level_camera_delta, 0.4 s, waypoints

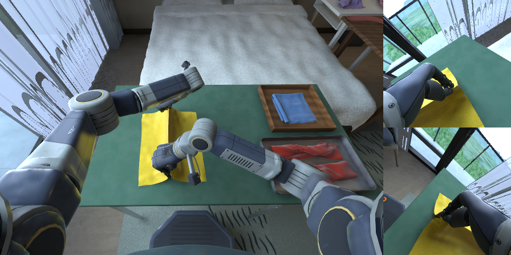R -86 581 210, -2 100 0, -100 -2 -4, 0, tips 13 42 124, 23 44 123, 4 51 125, -10 43 56, -22 42 51. L -110 583 506, 1 98 19, 100 0 -5, 0, tips 15 -39 125, 25 -48 125, 6 -49 125, -10 -43 56, -22 -42 51. Base. Head 0 57. Camera 1460, 0 83 56, 100 0 0

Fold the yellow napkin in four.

R503462501500500502500t505520492i498495498m502490494r500500500l500500500 L505461500504505500500t502477491i496509496m499509495r500500500l501500500 B500500500
